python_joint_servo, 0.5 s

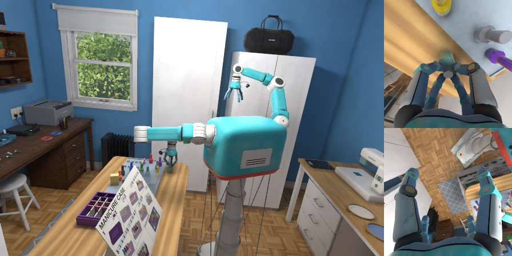R joints 131 53 -87 84 -48 104 151, 395 -141 523, 0 0 -100, 0 100 0, 126, tips 0 -73 123, 72 0 123, 0 72 123, -72 0 123. L joints 47 75 -67 123 -108 75 124, 344 330 68, 0 1 -100, 45 89 1, 18, tips 0 17 123, 16 0 123, 0 -15 123, -16 0 123. Torso joints 565. Base. Camera -978 747 824, 87 -37 -33, -36 -93 8
right.servo_j([2.278, 0.922, -1.513, 1.458, -0.832, 1.809, 2.635])
right.gripper.move(0.126)
right.move_thumb(0.000, -0.073, 0.123)
right.move_index(0.072, 0.000, 0.123)
right.move_middle(0.000, 0.072, 0.123)
right.move_ring(-0.072, 0.000, 0.123)
left.servo_j([0.824, 1.301, -1.172, 2.152, -1.885, 1.316, 2.156])
left.gripper.move(0.018)
left.move_thumb(0.000, 0.017, 0.123)
left.move_index(0.016, 0.000, 0.123)
left.move_middle(0.000, -0.015, 0.123)
left.move_ring(-0.016, 0.000, 0.123)
torso.move(0.565)
base.move(0.000, 0.000, 0.000)

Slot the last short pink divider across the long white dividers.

left.servo_j([0.833, 1.306, -1.164, 2.160, -1.872, 1.326, 2.159])
left.gripper.move(0.030)
left.move_thumb(0.000, 0.021, 0.123)
left.move_index(0.021, 0.000, 0.122)
left.move_middle(0.000, -0.022, 0.123)
left.move_ring(-0.022, 0.000, 0.123)
